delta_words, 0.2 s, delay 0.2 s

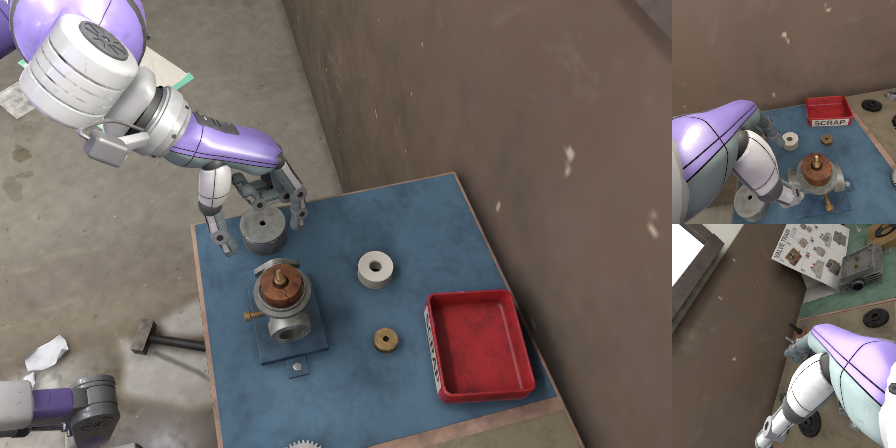R 17 342 -70, 74 29 60, 50 36 -79, 96, tips 15 -12 123, 21 106 124, 4 106 125, -13 107 122. L -72 476 302, 17 91 -37, -91 0 -41, 38, tips 15 -10 124, 15 -82 125, 6 -44 74, -10 -40 65. Camera 611, 0 84 55, 100 -1 0

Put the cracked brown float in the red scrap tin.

R right 0 tipaway 0 L right 5 up 9 near 13 tipaway 2 cw 1 tipleft 1 close 1t500499500i500499500m500500501r500500501
